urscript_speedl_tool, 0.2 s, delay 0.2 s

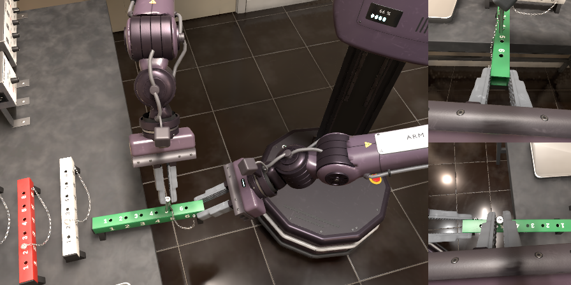R -82 672 350, 6 82 -57, -97 -10 -24, 9. L -19 751 364, -85 50 -16, -19 0 98, 24. Camera 1639, 1 82 57, 100 -1 0

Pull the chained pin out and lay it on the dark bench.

speedl(in_tool([0.058, 0.058, 0.077, -0.29, -0.89, -1.39]), a=5) # right
rq_move(255) # right
speedl(in_tool([-0.001, -0.002, 0.001, 0.00, 0.00, 0.00]), a=5) # left
rq_move(255) # left
